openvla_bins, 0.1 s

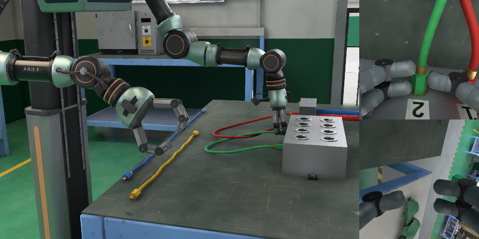R -4 41 899, 79 60 -11, 58 -80 -17, 29, tips 0 -24 129, 12 22 131, -12 23 131. L 328 45 1382, 16 97 20, 23 -23 94, 13, tips 0 17 129, 12 -11 131, -12 -15 130. Base. Camera 1256, -2 -97 -24

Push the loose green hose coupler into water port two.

128 128 128 128 128 128 58 128 128 128 128 128 128 128 128 128 124 117 127 127 127 126 55 128 128 128 128 128 128 128 128 128 128 128 128
